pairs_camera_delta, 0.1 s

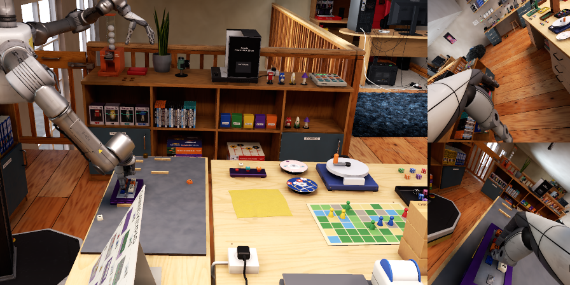R -328 150 1606, -4 90 43, -2 -43 90, 3, tips 16 37 134, 17 64 135, 7 49 67, -11 46 60. L -361 -489 2150, -4 93 37, -93 11 -35, 104, tips 9 10 133, 25 -112 135, 6 -113 135, -11 -113 131. Base. Camera 804, 4 -93 -37

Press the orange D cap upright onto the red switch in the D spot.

R: position x=-1 y=+8 z=+3 rotation rx=+0.0 ry=+0.0 rz=+0.1 grip=-2 thumb thumb_x=+1 thumb_y=+10 thumb_z=-3 index index_x=+2 index_y=-9 index_z=-3 middle middle_x=+0 middle_y=-1 middle_z=+1 ring ring_x=+0 ring_y=+0 ring_z=+0 | L: position x=+0 y=+0 z=+0 | base forward=+0 left=+0 turn_left=+0.0
